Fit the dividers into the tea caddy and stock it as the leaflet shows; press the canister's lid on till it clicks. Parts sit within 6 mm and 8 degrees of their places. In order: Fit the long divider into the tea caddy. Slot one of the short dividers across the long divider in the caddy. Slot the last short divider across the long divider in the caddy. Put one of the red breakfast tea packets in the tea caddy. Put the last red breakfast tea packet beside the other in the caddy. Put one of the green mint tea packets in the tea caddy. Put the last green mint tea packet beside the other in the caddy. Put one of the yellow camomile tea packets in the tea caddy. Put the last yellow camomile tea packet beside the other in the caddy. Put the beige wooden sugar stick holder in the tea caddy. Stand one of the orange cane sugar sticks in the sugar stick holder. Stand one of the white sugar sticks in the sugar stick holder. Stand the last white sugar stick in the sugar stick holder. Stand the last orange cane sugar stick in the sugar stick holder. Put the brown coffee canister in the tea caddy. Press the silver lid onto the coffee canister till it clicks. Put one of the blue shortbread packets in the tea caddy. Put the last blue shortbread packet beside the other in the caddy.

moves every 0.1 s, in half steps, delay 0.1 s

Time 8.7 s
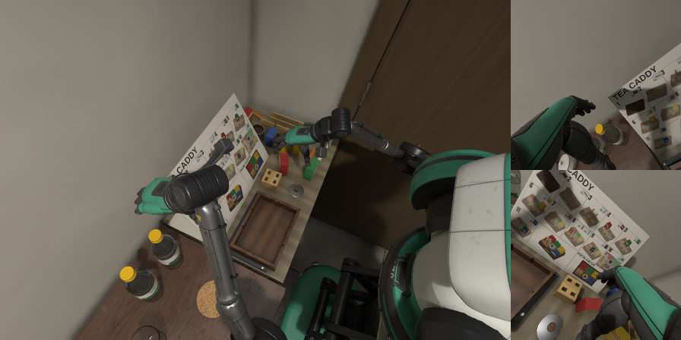C556 R538674382499600501409499542096t515488623i521606624m504606625r487607622l472604602e634668377 L462632312500600500591500458096t515512623i521394624m504394625r487393622l472396602e508644246

R500516500e500516502 L500502500
R500512500e500510502
Re500506500 L500504500
hold
hold
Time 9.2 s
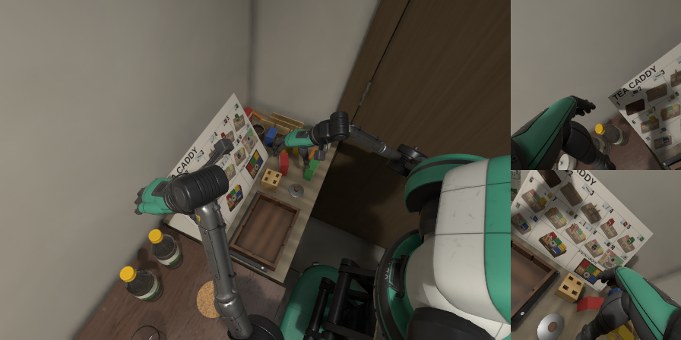C556 R539677382499600501409499542096t515488623i521606624m504606625r487607622l472604602e634671378 L462632312500600500591500458096t515512623i521394624m504394625r487393622l472396602e507646248

hold
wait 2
Rr500498500
Ri501500500m501500500r500475500l501490505
Ri502500500m502500500r501445484l504460505
Rr502440459l507438484 L500500500
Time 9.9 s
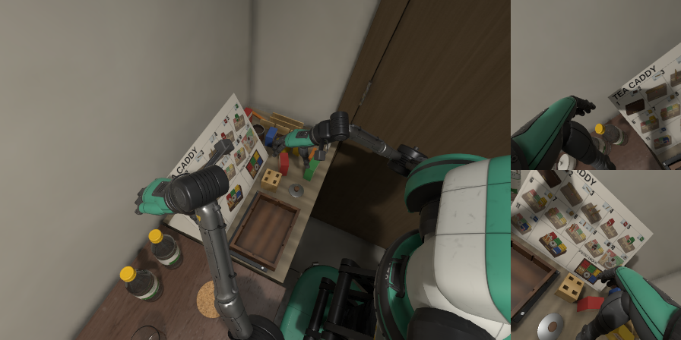C556 R539677382499600501409499542096t515488623i521606624m504606625r487600622l472603603e634671378 L463632312500600500591500458096t515512623i521394624m504394625r487393622l472396602e507646248

Ri502500500r502461446l506447457
Rl503474456
Rl500497472
Rl500500492
R498500502t500503501i500494501m500497500l501501496 L503500497
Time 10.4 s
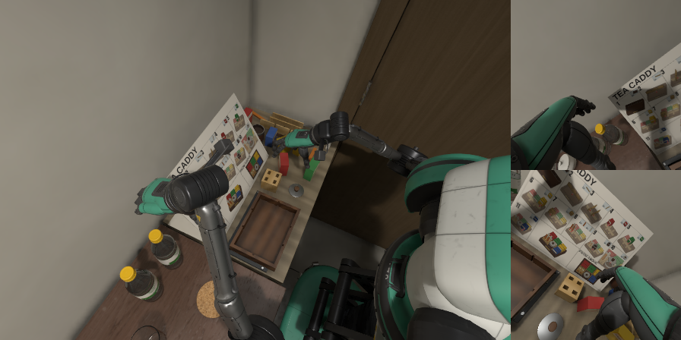C556 R539677382499600501409499542096t515488623i524605624m506606625r490540567l478538564e634671378 L462632312500600500591500458096t515512623i521394624m504394625r487393622l472396602e507646248

R490500506500506500500t500509501i500488501m500491500r500500499 L510496482500502500500e494502480
R484502515500510500500t500511501i500486501m500488500 L520496465500506500500e488504461
R487502524500516500500t500512500i500488500m500488500l500500499 L531498443500510500500e487510438
R491504531502520502500t500511500i500489500m500488500 L543504425500514500500e485510411
R496504538502524502500t500512500i500489500m500488500 L552506413500518500500e489508391
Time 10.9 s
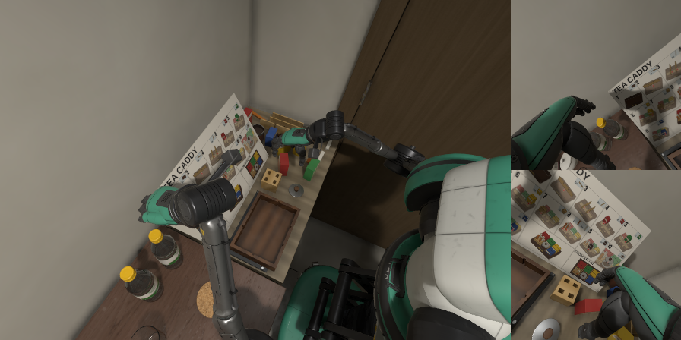C556 R536677385499600501412499547082t515497624i524592626m506596625r490540566l479539560e631671379 L466632307499600500590501455096t515512623i521394624m504394625r487393622l472396602e505647240

R499508543502526500500t500514500i500489500m500488500 L555508408498518498500e498506387
R502506546502528500500t500512500i500488500m500488500 L553506405498518498500e505498380
R504508546502528502500t500511500i500488500m500488500 L551508409498518498500e514488370
R504508546502528502500t500510500i500487500m501488500 L547508416498516498500e522482378
R503508544502528500500t500509500i500488500m501488500 L542504429500514498500e530476392
